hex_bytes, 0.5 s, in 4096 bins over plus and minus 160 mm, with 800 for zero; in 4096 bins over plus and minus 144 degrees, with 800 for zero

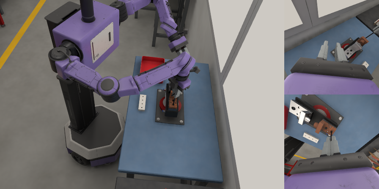R 228 913 783, 0 100 0, 62 0 -79, 4. L 307 900 1025, 53 58 -62, -76 0 -65, 26. Base. Camera 1980, 5 76 64, 100 -7 0

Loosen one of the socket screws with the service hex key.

8018057FF7FF804786FEC800800800800800800BA2800800800
